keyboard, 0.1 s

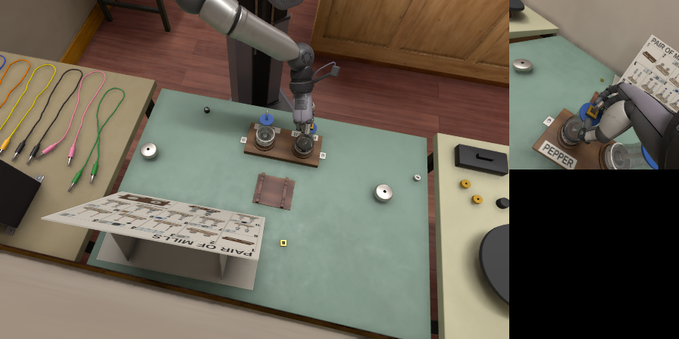R 174 745 466, 34 94 -8, -24 0 -97, 19, tips 13 17 91, 14 61 92, 5 36 62, -8 34 55. Base. Camera 897, 1 91 41, 100 -2 0

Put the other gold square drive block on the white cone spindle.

> a2 r6 x1
